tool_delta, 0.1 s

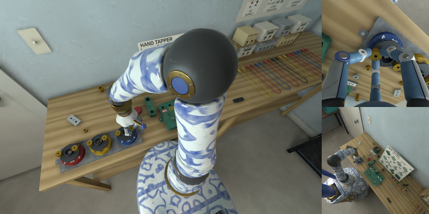R -143 595 295, -1 100 1, -90 0 -43, 18, tips 0 -17 145, 15 9 146, -14 9 146. Base. Head -22 55. Camera 675, 0 82 57, 100 0 0

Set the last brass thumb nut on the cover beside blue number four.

R500499501501500557485t500517490i475486483m524485483 B500500500
